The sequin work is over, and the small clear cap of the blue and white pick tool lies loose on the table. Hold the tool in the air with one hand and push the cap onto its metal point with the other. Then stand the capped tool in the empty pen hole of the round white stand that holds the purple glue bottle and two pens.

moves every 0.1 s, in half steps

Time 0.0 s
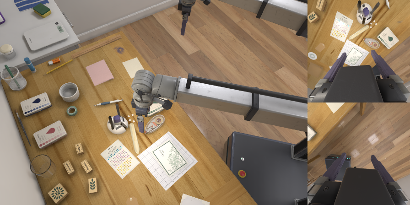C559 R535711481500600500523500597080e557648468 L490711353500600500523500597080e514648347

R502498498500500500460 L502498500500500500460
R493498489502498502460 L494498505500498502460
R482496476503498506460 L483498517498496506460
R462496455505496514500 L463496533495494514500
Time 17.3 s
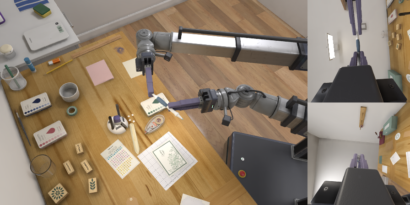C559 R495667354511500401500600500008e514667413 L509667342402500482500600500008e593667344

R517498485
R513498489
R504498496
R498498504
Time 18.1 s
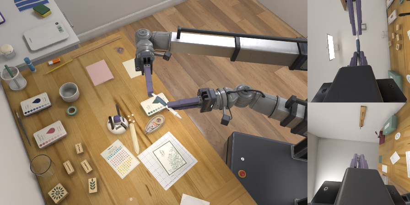C559 R495667355512500401500600500008e512667414 L508667343402500482500600500008e593667344

hold
R502498500 L504496498500500500538
L506496499
L516496501
R500498504 L526496504
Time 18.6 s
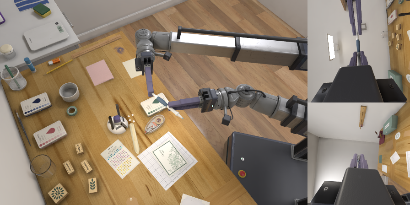C559 R495667355512500401500600500008e513667414 L510667343402500482500600500014e593667344

R486504519504506496500 L530498504
R475510538507514491500 L522498504502502500500
R459522563513524483500 L510500503
R447532580516532479500 L502500500502502498500
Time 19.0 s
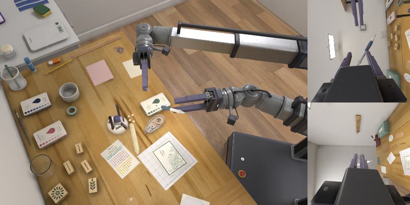C559 R489671364500505400509599505008e513667420 L513667344401500483500600501046e598667344

R438540591520536476500 L496500498
R434546595520538474500 L495500494500502498500
R434554591522542474500 L491500493500502500500
R435560587526544474500 L491498491502504500500
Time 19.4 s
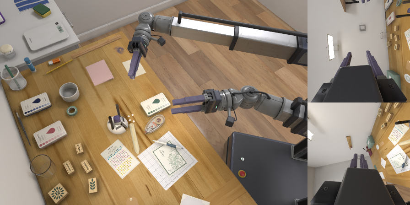C559 R475681383476521405529595514008e514667435 L511668343401501485501600501046e597667343

R435568581528546476500 L489498491
R433576579532548477500 L489500487502502500500
R434584565536548479500 L487500485500502500500
R438586551542546481500 L485500483500504500500
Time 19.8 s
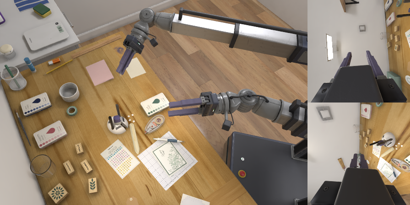C559 R462696398453547425550584521008e516667439 L509668340401501487501600502046e594667340

R445582530547542488500 L486498481
R455574514551536494500 L486498477502502500500
R466560495552528500500 L486498477
R479546484552520502500 L488498477
